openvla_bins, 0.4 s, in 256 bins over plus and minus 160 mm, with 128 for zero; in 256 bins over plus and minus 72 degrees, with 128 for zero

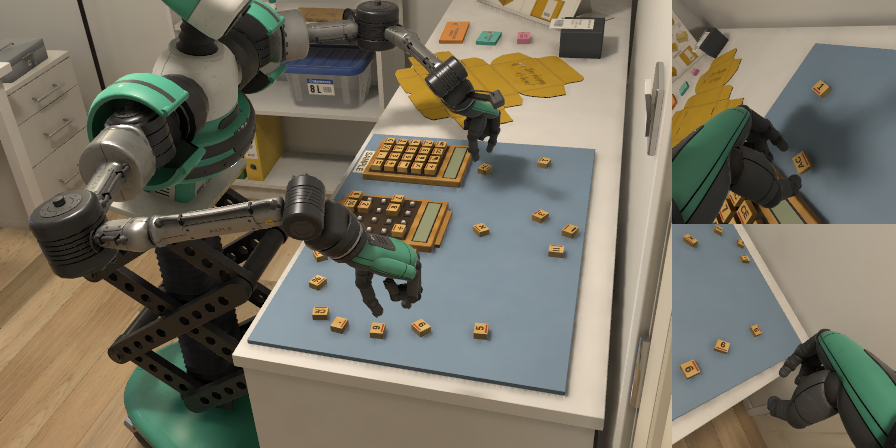R 78 111 1086, 10 83 55, 96 -23 16, 15, tips 14 26 125, 15 68 125, 7 44 74, -10 40 66, -21 39 59. L 304 -151 1615, 8 84 54, -70 43 -57, 19, tips 15 -23 124, 15 -71 126, 6 -43 74, -10 -40 66, -21 -39 60. Base. Camera 844, -9 -83 -55

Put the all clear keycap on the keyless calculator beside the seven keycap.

128 128 128 128 128 128 39 128 128 128 128 128 128 128 128 128 128 128 128 128 128 128 133 134 135 128 125 126 50 128 128 128 128 128 128 128 128 128 128 128 128 128 128 128 128 128 128
